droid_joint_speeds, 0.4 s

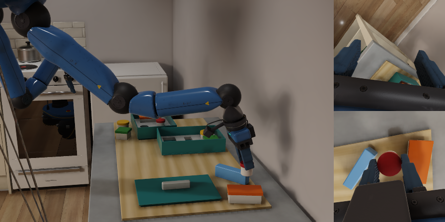R joints 49 44 56 6 -84 -18, 531 -696 107, 25 -14 -96, -50 -86 0, 41. L joints 11 10 127 0 -115 -98, 496 299 184, 35 7 -93, 93 4 36, 94. Torso joints 695. Base. Camera -407 -1474 627, 60 75 -28, 78 -63 -1

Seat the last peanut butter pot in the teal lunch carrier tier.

[0.00, -0.01, 0.02, 0.00, -0.01, 0.00, 0.67, 0.01, 0.00, 0.00, 0.00, 0.00, 0.00, 0.00, 0.008, 0.000, 0.000, 0.000]
